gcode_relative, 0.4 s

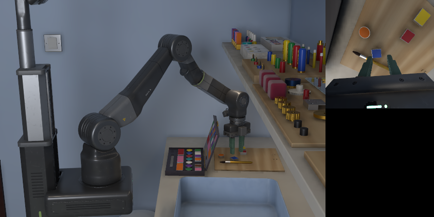R 623 265 56, 0 0 -100, 89 45 0, 37. Base. Camera 182 -1568 731, 7 97 -25, 100 -7 -2

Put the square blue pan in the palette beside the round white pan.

G91 G1 X-8.5 Y0.9 Z-20.8
